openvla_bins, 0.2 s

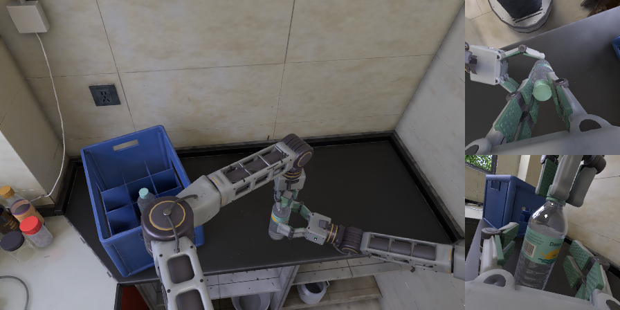R 182 211 1093, -92 -31 25, 40 -68 62, 88. L 168 144 1029, -1 67 74, -99 7 -8, 27. Camera 1088, 1 -67 -75

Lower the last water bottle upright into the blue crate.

154 134 117 128 128 128 199 126 123 124 129 124 124 3
